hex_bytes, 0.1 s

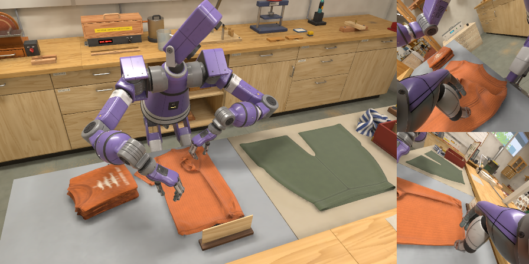R -84 790 720, 4 100 0, 100 -4 -7, 32, tips 15 23 125, 21 70 125, 4 70 126, -12 71 121. L 28 881 1052, 0 100 0, 95 0 31, 30, tips 15 -25 124, 21 -69 126, 4 -69 125, -13 -70 122. Base. Camera 1721, 1 58 81, 100 -2 0

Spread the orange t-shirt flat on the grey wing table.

7D08148228067E67E7AA18008008008008008008008008008008008007F17EB82E800800800B0A800800800800800800800800800800800800800800800
